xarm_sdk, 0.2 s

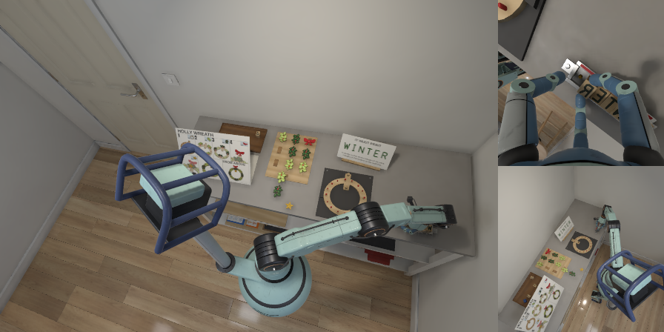R 312 -522 891, 11 33 -94, 6 -94 -32, 39, tips 0 -35 146, 21 11 147, -20 11 147. Base. Camera -190 -159 2266, 42 27 -87, 26 -95 -17
arm.set_servo_cartesian([312.5, -522.1, 891.4, -161.1, -7.1, 1.4])
arm.set_gripper_position(232)
arm.move_thumb(0.0, -35.3, 146.2)
arm.move_index(21.2, 11.2, 146.6)
arm.move_middle(-20.2, 10.8, 147.2)
base.move(0.0, 0.0, 0.0)

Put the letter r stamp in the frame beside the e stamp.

arm.set_servo_cartesian([315.9, -522.2, 887.3, -160.6, -2.2, 1.4])
arm.set_gripper_position(142)
arm.move_thumb(0.0, -35.4, 146.2)
arm.move_index(11.7, 10.4, 143.8)
arm.move_middle(-10.5, 9.1, 144.0)
base.move(0.0, 0.2, 0.0)
